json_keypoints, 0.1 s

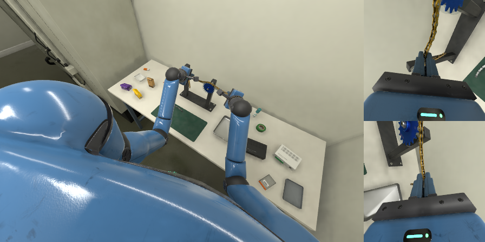R 654 27 295, 81 29 -52, 56 -8 83, 8. L 702 289 290, 82 -8 -56, -55 7 -83, 8. Camera 91 32 810, 46 25 -85, 47 -88 0
{"right": {"points": [556.7, -7.6, 356.4, 645.9, 27.8, 282.9, 661.4, 25.7, 306.1]}, "left": {"points": [603.3, 299.6, 357.2, 694.5, 290.5, 278.5, 710.1, 288.4, 301.8]}}

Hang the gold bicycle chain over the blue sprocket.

{"right": {"points": [555.6, 8.6, 332.4, 649.7, 39.9, 264.0, 660.4, 37.7, 280.7]}, "left": {"points": [599.1, 286.9, 335.8, 694.2, 278.9, 262.3, 705.0, 278.2, 279.1]}}
